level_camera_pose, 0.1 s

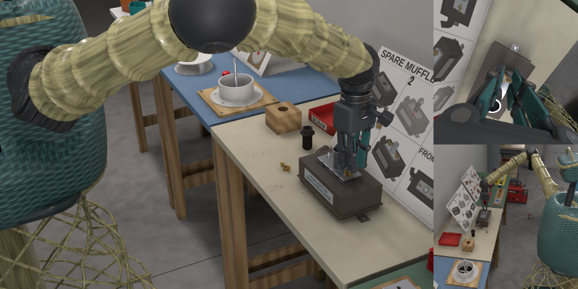R 255 680 1057, 1 100 0, -84 0 -55, 17. Base. Camera 812, -4 50 86, 100 7 0
R564670514501600500416500445017 B500500500

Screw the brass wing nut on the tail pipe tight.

R564670514500600500451500413017
